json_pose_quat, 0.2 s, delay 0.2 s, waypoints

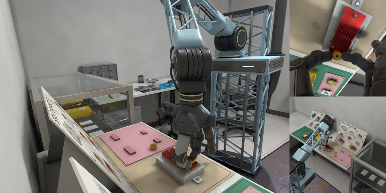R 780 216 44, 1 0 -100, -98 -18 -1, 19, tips 0 -24 158, 30 95 177, 0 18 159, -30 95 176. Camera 1173 480 357, -64 -73 -24, -74 67 -6
{"arm": {"position": [0.780, 0.216, 0.044], "rotation": [0.003, -0.769, 0.640, -0.001], "gripper": 0.019, "thumb": [0.000, -0.024, 0.158], "index": [0.030, 0.095, 0.177], "middle": [0.000, 0.018, 0.159], "ring": [-0.030, 0.095, 0.176]}}

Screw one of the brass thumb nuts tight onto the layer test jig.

{"arm": {"position": [0.782, 0.216, 0.043], "rotation": [0.003, -0.557, 0.831, -0.002], "gripper": 0.005, "thumb": [0.000, -0.019, 0.156], "index": [0.030, 0.095, 0.176], "middle": [0.000, 0.009, 0.155]}}
